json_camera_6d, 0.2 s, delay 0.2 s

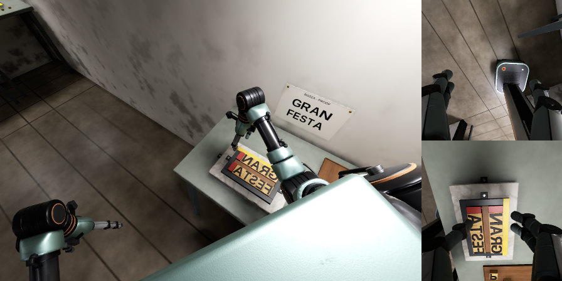R 127 4 785, -1 58 82, 59 -66 47, 65, tips 0 -42 146, 12 40 146, -12 40 147. L -382 313 605, 0 58 81, 91 -33 24, 126, tips 0 75 145, 12 -74 147, -12 -74 147. Base. Camera 1676, 0 -58 -81
{"right": {"position": [0.127, 0.004, 0.785], "rotation": [-0.811, -0.480, 0.335, 0.586, -0.659, 0.472], "gripper": 0.065, "thumb": [0.000, -0.042, 0.146], "index": [0.012, 0.040, 0.146], "middle": [-0.012, 0.040, 0.147]}, "left": {"position": [-0.382, 0.313, 0.605], "rotation": [-0.405, -0.743, 0.533, 0.914, -0.328, 0.237], "gripper": 0.126, "thumb": [0.000, 0.075, 0.145], "index": [0.012, -0.074, 0.147], "middle": [-0.012, -0.074, 0.147]}, "base": [0.000, 0.000, 0.000]}

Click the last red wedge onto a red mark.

{"right": {"position": [0.124, 0.000, 0.778], "rotation": [-0.810, -0.480, 0.336, 0.586, -0.658, 0.473], "gripper": 0.065, "thumb": [0.000, -0.042, 0.146], "index": [0.012, 0.040, 0.147], "middle": [-0.012, 0.040, 0.147]}, "left": {"position": [-0.382, 0.314, 0.604], "rotation": [-0.405, -0.744, 0.532, 0.914, -0.329, 0.236], "gripper": 0.126, "thumb": [0.000, 0.075, 0.145], "index": [0.012, -0.074, 0.147], "middle": [-0.012, -0.074, 0.147]}, "base": [0.000, 0.000, 0.000]}
